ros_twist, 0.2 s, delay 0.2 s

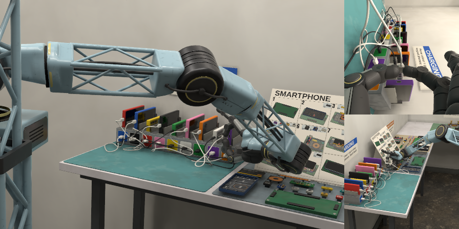R 663 -553 105, 65 76 0, 4 -4 100, 5, tips 0 -16 158, 30 95 176, 0 12 161, -30 103 173. Camera -938 -542 495, 97 10 -20, 12 -99 5

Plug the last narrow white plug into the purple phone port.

twist: {linear: {x: 0.000, y: 0.000, z: 0.000}, angular: {x: 0.00, y: 0.00, z: 0.00}}
gripper: {position: 0.000}
thumb: {thumb_x: 0.000, thumb_y: -0.020, thumb_z: 0.017}
index: {index_x: 0.000, index_y: -0.005, index_z: 0.000}
middle: {middle_x: 0.000, middle_y: 0.028, middle_z: 0.025}
ring: {ring_x: 0.000, ring_y: -0.005, ring_z: 0.003}
